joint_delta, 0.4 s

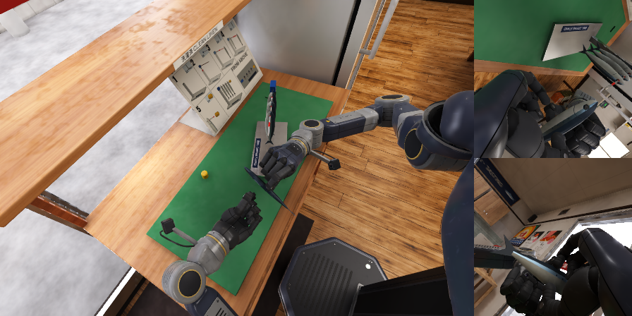R joints 67 58 -99 116 -13 33 65, 367 15 203, 25 90 -35, -11 38 92, 12, tips 18 27 107, 18 65 108, 7 45 63, -10 42 56, -22 42 51. L joints 41 36 -43 104 103 -94 115, 390 27 200, -25 -91 34, -12 38 92, 26, tips 16 -18 106, 16 -75 108, 6 -44 74, -10 -40 66, -21 -39 60. Torso joints 465. Base. Camera 262 223 695, 36 -43 -83, -85 -51 -10

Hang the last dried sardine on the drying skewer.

R498502502499501501501488t500505498i501493497m500500500r500500501l500500500 L465507494525483538536501i500499500m500500500r500500500l501499499 B500500500
